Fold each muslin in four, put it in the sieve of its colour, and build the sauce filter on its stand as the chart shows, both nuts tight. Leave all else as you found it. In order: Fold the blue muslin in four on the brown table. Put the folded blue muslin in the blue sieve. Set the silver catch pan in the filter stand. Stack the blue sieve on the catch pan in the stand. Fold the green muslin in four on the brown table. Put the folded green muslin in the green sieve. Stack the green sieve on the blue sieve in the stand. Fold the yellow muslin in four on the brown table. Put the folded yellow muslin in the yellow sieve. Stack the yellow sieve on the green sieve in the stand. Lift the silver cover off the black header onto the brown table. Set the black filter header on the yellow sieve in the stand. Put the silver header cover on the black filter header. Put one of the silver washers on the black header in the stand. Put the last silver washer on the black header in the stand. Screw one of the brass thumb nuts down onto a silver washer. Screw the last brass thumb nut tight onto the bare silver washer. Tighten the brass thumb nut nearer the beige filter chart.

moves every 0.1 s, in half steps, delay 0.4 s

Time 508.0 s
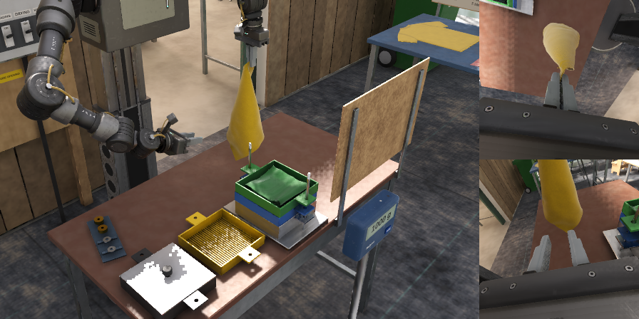C534 R465713599566531568572500430029e368650545 L509667641501600501428500570002e535567687

R506496506500508500500 L506500494500490500500
R511494509500512503500 L511500492500482500500
R517494511499516504500 L514500489500476500500
R518492513499518504500 L517498486500472500500
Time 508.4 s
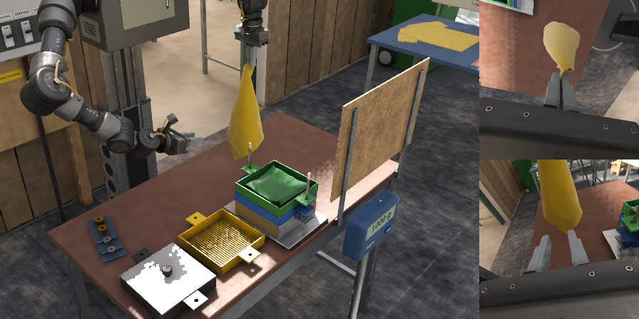C534 R465713599566531568571500430029e373645543 L509668641501600501428500569002e534567687

R518494513499520504500 L517500486500472500500
R518494513497520503500 L517500486500472500500
R518492513497520503500 L517500486499472501500
R517492514499518504500 L517498486497472500500
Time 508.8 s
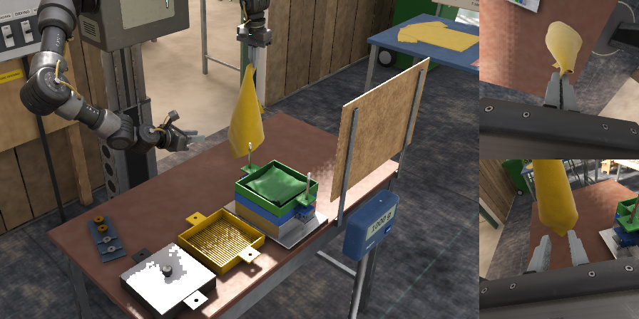C534 R468712601572533562565501424029e373645543 L511667639500600501420500559002e535567687

R518494513499518504500 L517500486499472499500
R520494511499518504500 L517500486500472500500
R520494511499520504500e514510506 L517500486500472500500
R518494513499520504500 L517498486500472500500
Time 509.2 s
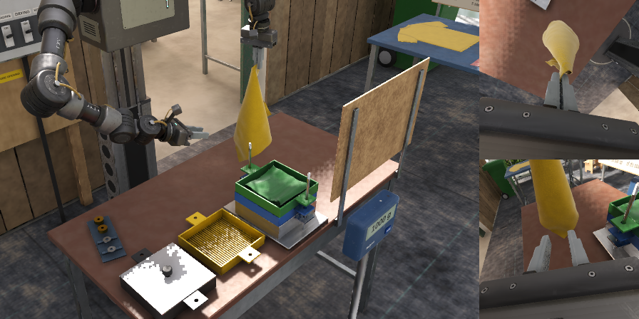C534 R471710603578535551554501416029e372647544 L515667636500600501410499543002e535569686

R517494514496518504500 L517498486500472500500e496500493
R517494514496518504500 L517500486500472500500
R518494513499518504500 L517500486499472499500
R518494513499520504500 L517500486499474499500
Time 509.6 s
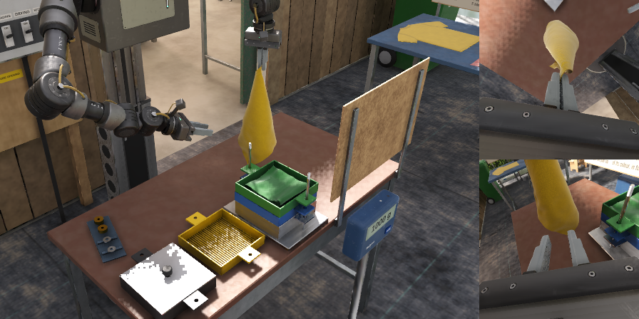C534 R475709606583538540543502410029e374649545 L518667633500600500403500525002e536570686

R518494513499520504500 L516500484500474500500
R520496514497518503500 L516500484500472500500
R520496514497518503500 L516500484500472500500
R518496513499518504500 L517498486500472500500
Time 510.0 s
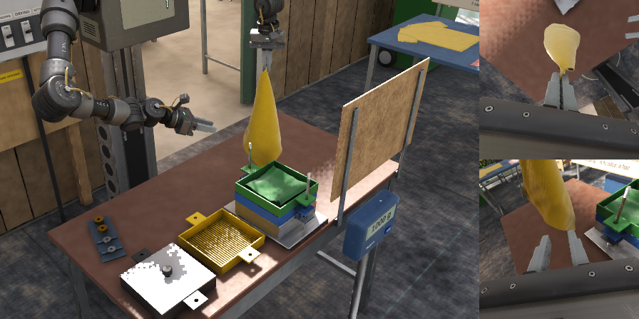C534 R479708608586541529531502405029e377652547 L521667630500600500400500506002e535571684

R517494514499520504500 L517498486500472500500
R520496514499520504500 L516500484499472499500
R518496516499520504500e532528527 L516500484499472499500
R520496514499520504500e534528528 L517500483500472500500
